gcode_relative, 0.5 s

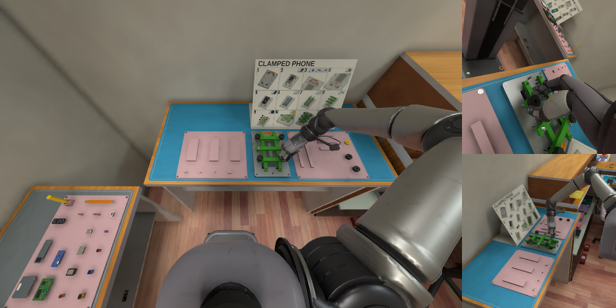R 431 -230 57, 1 -1 -100, -35 94 -1, 18, tips 11 24 104, 20 55 105, 5 55 105, -9 34 50. Base. Head 0 59. Camera 119 -2 603, 52 0 -86, 0 -100 0

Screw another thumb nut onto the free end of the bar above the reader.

G91 G1 X-0.8 Y0.3 Z1.3 A-0.3 B0.2 C-60.0 S3.0
M100 (thumb) 0.1 2.1 -1.0
M100 (index) 0.1 -0.9 -0.9
M100 (middle) 0.1 -1.0 0.0
M100 (ring) 0.0 0.3 -1.2
